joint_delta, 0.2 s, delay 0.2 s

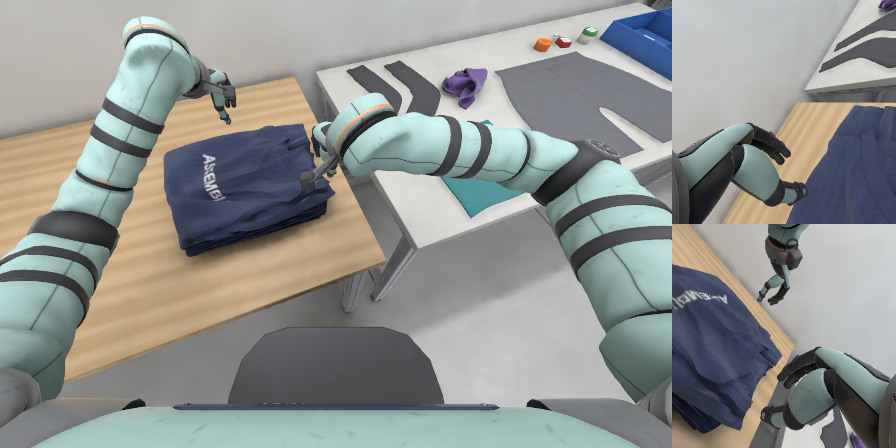R joints 76 35 -59 120 69 -107 102, 472 21 973, 15 5 -99, 91 37 16, 36, tips 13 15 105, 18 64 105, 3 64 105. L joints 54 40 -18 96 65 -106 66, 623 237 972, 10 2 -100, -100 -1 -10, 36, tips 13 -15 105, 18 -64 105, 3 -64 105. Torso joints 224. Base. Head 0 53. Camera 142 1 1329, 48 0 -88, 0 -100 0

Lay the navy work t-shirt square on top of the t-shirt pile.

R526409480364558553398501t500500500i500500501m500500500 L541422444404398511582501t500501500i500500500m500500500 B500500500
